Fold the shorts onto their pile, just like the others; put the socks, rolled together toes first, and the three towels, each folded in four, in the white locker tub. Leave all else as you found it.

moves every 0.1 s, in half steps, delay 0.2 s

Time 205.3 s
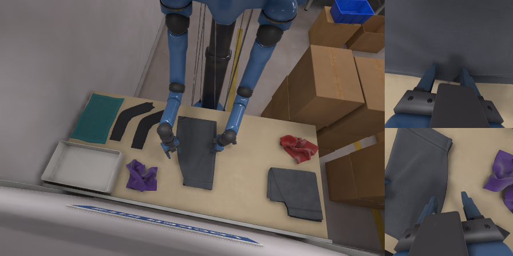C565 R474770335515595474415499447059e479729427 L535794352469595505517501599060e584734423

R506506543501466502500
R506508541501466502500
R505512539501468502500
R506516536501470502500
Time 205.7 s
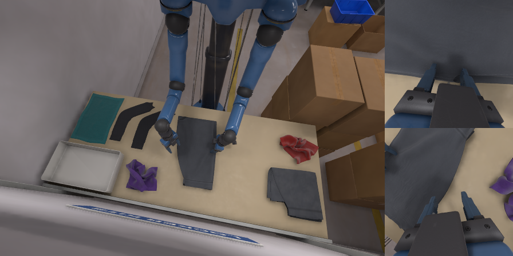C565 R474771345520596481432500426059e479731432 L535794352469595505517501599060e584734423

R507518535500470500500
R507518535500472500500
R506518533501474502500
R508518529501474502500
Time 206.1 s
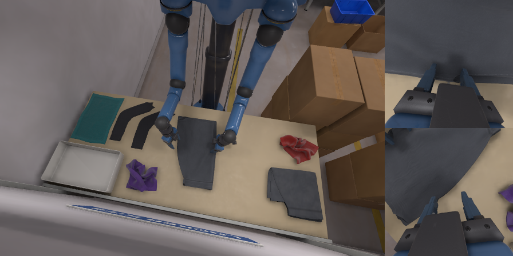C565 R475774353523596487452499412059e479732437 L535794352469595505517501599060e584734423

R509520528501476502500
R508520527500478500500
R505512519500484500500
R502506509
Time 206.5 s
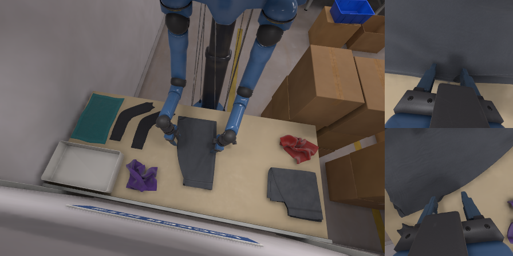C565 R477779361525597493473500404059e481734443 L535794352469595505517501599060e584734423

hold
hold
hold
hold
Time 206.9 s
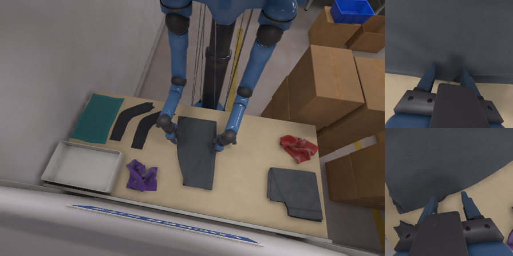C565 R478781363525597494478500403059e481734444 L535794352469595505517501599060e584734423

R510508497500498500500
R521518494500496500500
R523524494500494500500
R523528494500494500500
R521532494500496500500
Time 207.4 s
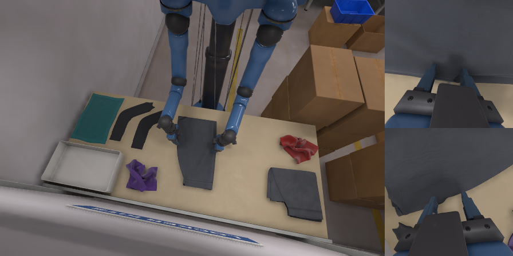C565 R480783362525597494479500402059e481734443 L535794352469595505517501599060e584734423

R516532495500496500500
R512530496
R509526498
R504516499
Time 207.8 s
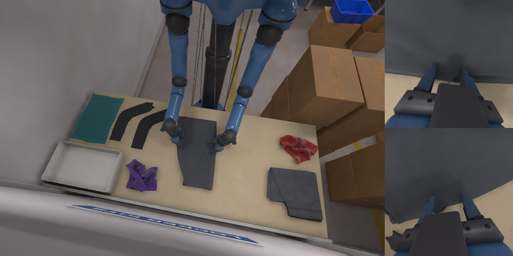C565 R485790361525597496483500401059e482734442 L535794352469595505517501599060e584734423

hold
hold
hold
R500500500
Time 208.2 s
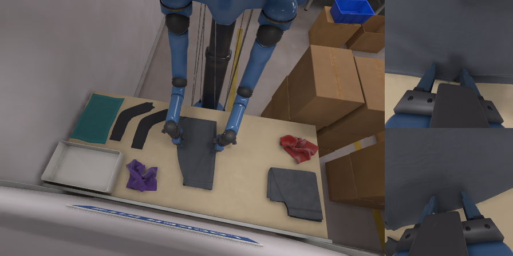C565 R485793360525597496483500401059e482734442 L535794352469595505517501599060e584734423

R500502500 L500502500
R500504500 L500504500
hold
R502502499 L500504500
hold
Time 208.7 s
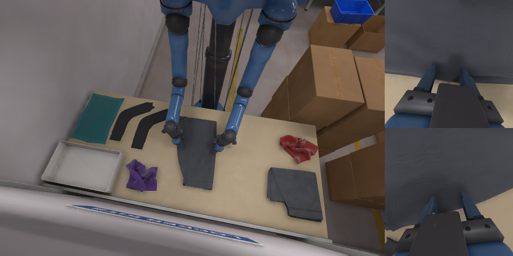C565 R485794360525597496483500401059e482734442 L535794352469595505517501599060e584734423

R500502500 L500504500
R500502500
R503502500 L498506501
R503502500
L501504502
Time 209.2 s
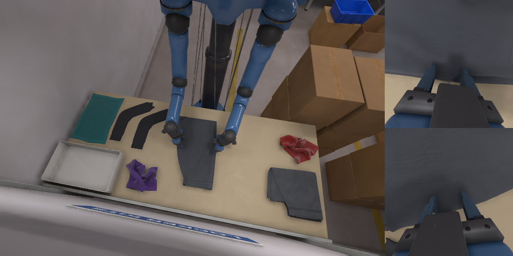C565 R486794360525597496483500401059e482734442 L535794352469595504517501599060e584734423

R500502500
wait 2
R500502500500500500490 L501504502502500499490
R502502499500500500490 L500506500502500499490
R502504499500500500490 L500506500503500500490
R500504500500500500494
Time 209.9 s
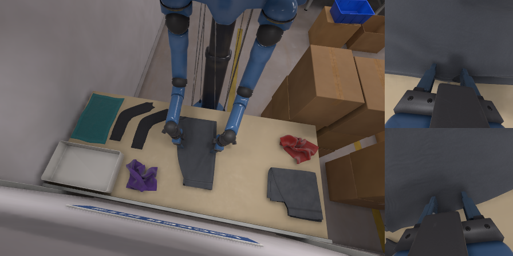C565 R486795360525597495483500401059e482734442 L535794352469595504517501599060e584734423

L500506503502500499495
hold
hold
R502504499 L500508503
